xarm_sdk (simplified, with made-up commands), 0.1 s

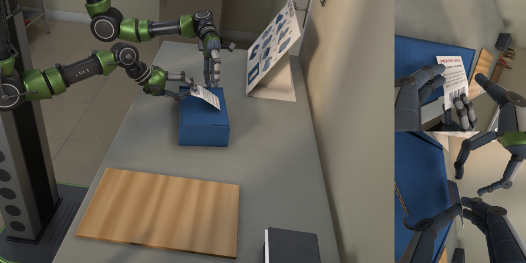R 529 5 136, 97 17 -18, 17 3 98, 0, tips 0 -5 145, 12 8 146, -12 7 146. L 597 48 155, 22 -67 -71, 22 -67 71, 50, tips 0 34 145, 12 -33 146, -12 -33 146. Base. Camera 642 -1070 757, -6 81 -59, 99 13 7
right.set_servo_cartesian([529.3, 4.5, 135.9, 100.2, 0.2, 100.3])
right.set_gripper_position(0)
right.move_thumb(0.0, -4.9, 144.7)
right.move_index(11.5, 7.8, 146.2)
right.move_middle(-11.5, 7.4, 146.5)
left.set_servo_cartesian([597.2, 47.7, 154.6, 134.9, 0.2, 17.9])
left.set_gripper_position(334)
left.move_thumb(0.0, 33.7, 145.2)
left.move_index(11.5, -33.3, 146.4)
left.move_middle(-11.5, -32.5, 146.3)
base.move(0.0, 0.0, 0.0)

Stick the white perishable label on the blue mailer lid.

right.set_servo_cartesian([530.8, 4.9, 120.9, 102.8, 0.0, 99.3])
right.move_thumb(0.0, 3.1, 141.3)
right.move_index(11.5, -1.9, 141.5)
right.move_middle(-11.5, -2.3, 141.7)
left.set_servo_cartesian([605.8, 18.0, 146.3, 134.9, 0.2, 17.7])
left.set_gripper_position(332)
left.move_thumb(0.0, 33.8, 145.1)
left.move_middle(-11.5, -31.8, 146.3)
base.move(0.0, 0.1, 0.0)
